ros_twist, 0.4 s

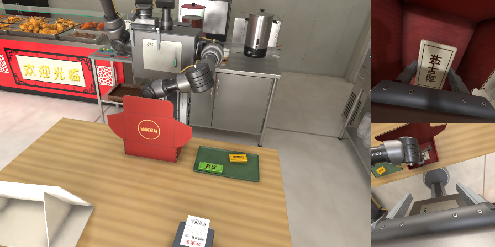R 317 -12 488, 0 0 -100, 0 -100 0, 110. L 426 60 40, 0 0 -100, -100 -5 0, 74. Base. Camera 1421 447 836, -82 -19 -54, -25 97 4

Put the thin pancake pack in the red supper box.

right_twist: {linear: {x: 0.000, y: 0.000, z: 0.000}, angular: {x: 0.00, y: 0.00, z: 0.00}}
right_gripper: {position: 0.110}
left_twist: {linear: {x: 0.000, y: 0.000, z: -0.006}, angular: {x: 0.00, y: 0.00, z: 0.00}}
left_gripper: {position: 0.087}
cmd_vel: {linear: {x: 0.000, y: 0.000}, angular: {z: 0.000}}
